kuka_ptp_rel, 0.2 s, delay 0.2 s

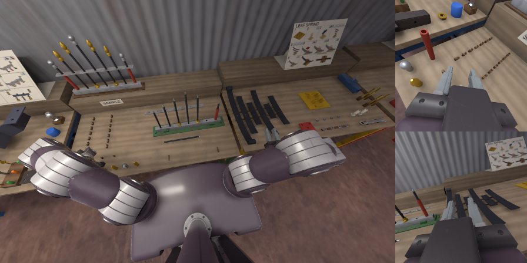R joints 88 37 75 66 -79 -90 1, 292 -494 235, 99 -15 0, -15 -99 1, 32. L joints 53 56 41 70 -15 -42 8, 424 611 122, 62 53 -58, 68 -73 5, 40. Torso joints 769. Base. Camera 5 -13 907, 48 -9 -87, -19 -98 0

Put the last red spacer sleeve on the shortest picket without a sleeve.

L: PTP_REL {A1 1.70, A2 4.06, A3 -4.11, A4 -5.43, A5 5.63, A6 7.28, A7 -3.64}
L: GRIP(43.2)
